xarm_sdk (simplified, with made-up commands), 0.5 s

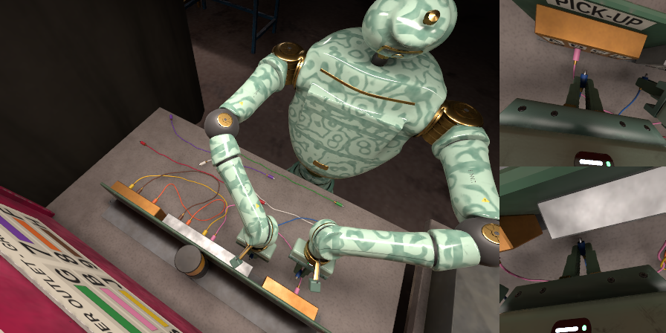R 542 -66 59, 10 1 -100, -1 -100 -1, 12. L 521 84 103, 26 0 -97, -1 -100 0, 11. Base. Camera 686 -28 842, -47 -24 -85, -50 86 4
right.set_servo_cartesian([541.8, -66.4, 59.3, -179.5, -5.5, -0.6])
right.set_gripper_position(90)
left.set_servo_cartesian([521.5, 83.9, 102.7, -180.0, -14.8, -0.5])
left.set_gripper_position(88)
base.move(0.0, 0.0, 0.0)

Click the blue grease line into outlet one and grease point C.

right.set_servo_cartesian([561.4, -66.8, 60.5, -179.5, -5.4, -0.1])
right.set_gripper_position(0)
left.set_gripper_position(3)
base.move(0.0, 0.1, 0.0)
